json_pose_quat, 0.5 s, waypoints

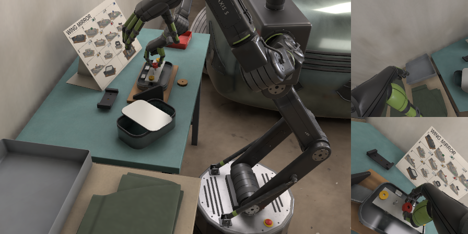R 436 -230 912, -1 0 -100, 96 -27 0, 19, tips 15 29 124, 23 62 125, 6 63 125, -10 43 56, -22 42 51. L 459 382 1352, 0 0 -100, -100 0 0, 96, tips 15 12 123, 21 -106 124, 4 -106 125, -13 -107 122, -28 -104 102. Base. Camera 480 1217 1791, -7 -77 -63, -100 9 1
{"right": {"position": [0.436, -0.230, 0.912], "rotation": [0.000, -0.796, -0.606, 0.004], "gripper": 0.019, "thumb": [0.015, 0.029, 0.124], "index": [0.023, 0.062, 0.125], "middle": [0.006, 0.063, 0.125], "ring": [-0.010, 0.043, 0.056], "little": [-0.022, 0.042, 0.051]}, "left": {"position": [0.459, 0.382, 1.352], "rotation": [0.001, 0.707, -0.707, 0.000], "gripper": 0.096, "thumb": [0.015, 0.012, 0.123], "index": [0.021, -0.106, 0.124], "middle": [0.004, -0.106, 0.125], "ring": [-0.013, -0.107, 0.122], "little": [-0.028, -0.104, 0.102]}, "base": [0.000, 0.000, 0.000]}

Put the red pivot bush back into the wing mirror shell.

{"right": {"position": [0.435, -0.229, 0.910], "rotation": [0.001, -0.796, -0.605, 0.004], "gripper": 0.004, "thumb": [0.015, 0.050, 0.117], "index": [0.022, 0.052, 0.122], "middle": [0.006, 0.052, 0.121], "ring": [-0.011, 0.043, 0.056]}, "left": {"position": [0.460, 0.381, 1.353]}}
